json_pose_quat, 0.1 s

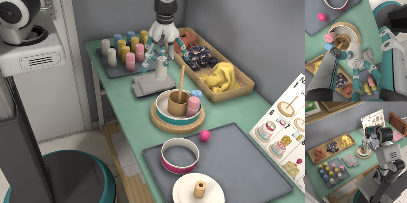R 492 -180 1059, 0 1 -100, -8 100 1, 37, tips 0 -26 146, 89 -29 145, 16 22 146, -16 22 146, -89 -29 145. Base. Camera 91 -933 1574, 34 69 -65, 91 -42 3
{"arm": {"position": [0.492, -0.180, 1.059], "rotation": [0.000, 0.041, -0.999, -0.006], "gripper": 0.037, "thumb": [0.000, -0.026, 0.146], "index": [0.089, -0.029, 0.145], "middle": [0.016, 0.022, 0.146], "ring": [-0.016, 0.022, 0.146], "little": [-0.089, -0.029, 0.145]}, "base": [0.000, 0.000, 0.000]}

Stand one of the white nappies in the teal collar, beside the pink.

{"arm": {"position": [0.517, -0.229, 1.061], "rotation": [-0.001, 0.044, -0.999, 0.000], "gripper": 0.023, "thumb": [0.000, -0.022, 0.144], "index": [0.089, -0.029, 0.146], "middle": [0.013, 0.018, 0.145], "ring": [-0.014, 0.018, 0.145], "little": [-0.089, -0.029, 0.146]}}
